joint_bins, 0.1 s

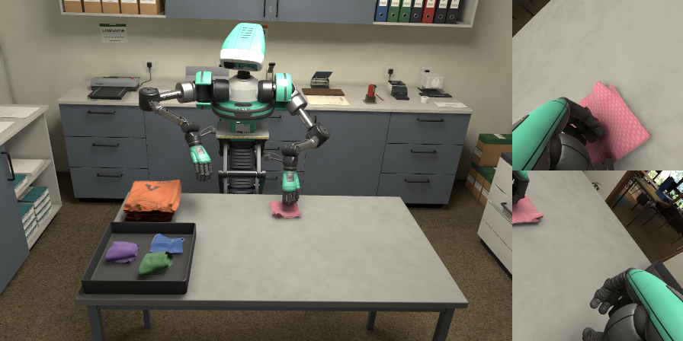R joints 97 57 -100 105 74 -47 25, 543 -170 148, 1 0 -100, 88 48 0, 26, tips 15 27 124, 21 67 125, 4 68 125, -13 68 122, -27 70 110. L joints 48 36 -46 89 41 -82 36, 548 187 42, -27 -1 -96, -96 0 27, 30, tips 15 -24 124, 21 -69 125, 4 -69 125, -12 -70 122, -28 -72 110. Torso joints 287. Base. Camera 2249 -38 1012, -90 5 -44, 4 100 3

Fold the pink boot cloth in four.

128 128 128 128 128 128 128 69 128 128 128 128 128 128 128 128 128 128 128 128 128 128 128 128 127 128 125 130 128 126 81 128 128 128 128 128 128 128 128 128 128 128 128 128 128 128 128 128 128 128
